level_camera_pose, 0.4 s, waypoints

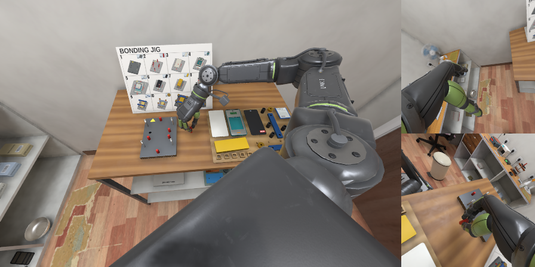R -42 496 362, 1 100 0, -81 1 -59, 3, tips 15 36 124, 24 54 125, 6 54 126, -10 43 57, -22 42 52. L -523 103 16, 0 100 0, 60 0 -80, 96, tips 15 12 123, 21 -106 124, 4 -106 125, -13 -107 122, -28 -104 102. Base. Head -37 56. Camera 581, 0 83 56, 100 0 0
R490624340501600500419501441003t500500500i500500500m500500500r500500500l500500500 L369526254500600500560500420096t500500500i500500500m500500500r500500500l500500500 B500500500 E500500

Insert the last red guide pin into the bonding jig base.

R466623343501600500418501443000t500508497i499495499m500497498
